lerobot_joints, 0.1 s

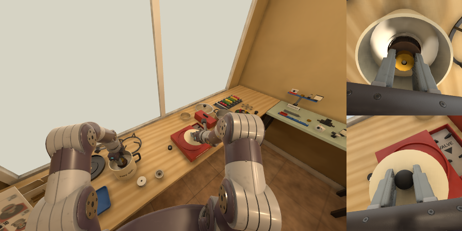R joints 21 1 48 103 130 28 28, 511 -279 214, 76 9 -64, 11 -99 0, 31. L joints 4 29 25 90 0 37 -107, 473 216 132, 0 0 -100, 97 -22 0, 30. Torso joints 702. Base. Camera 25 -20 809, 76 -17 -63, -22 -98 0
{"right_j1.pos": 21.4, "right_j2.pos": 0.9, "right_j3.pos": 48.0, "right_j4.pos": 103.5, "right_j5.pos": 129.8, "right_j6.pos": 27.9, "right_j7.pos": 28.1, "right_grip.pos": 33, "left_j1.pos": 3.7, "left_j2.pos": 28.6, "left_j3.pos": 24.6, "left_j4.pos": 90.1, "left_j5.pos": 0.0, "left_j6.pos": 36.9, "left_j7.pos": -106.6, "left_grip.pos": 32, "t1.pos": 702.0, "forward.pos": 0.0, "left.pos": 0.0, "turn_left.pos": 0.0}

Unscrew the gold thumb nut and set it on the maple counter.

{"right_j1.pos": 21.4, "right_j2.pos": 0.9, "right_j3.pos": 47.9, "right_j4.pos": 103.5, "right_j5.pos": 129.7, "right_j6.pos": 27.8, "right_j7.pos": 28.2, "right_grip.pos": 0, "left_j1.pos": 3.8, "left_j2.pos": 28.8, "left_j3.pos": 24.8, "left_j4.pos": 89.9, "left_j5.pos": 0.2, "left_j6.pos": 36.7, "left_j7.pos": -78.3, "left_grip.pos": 1, "t1.pos": 701.8, "forward.pos": -0.1, "left.pos": -0.1, "turn_left.pos": 0.0}
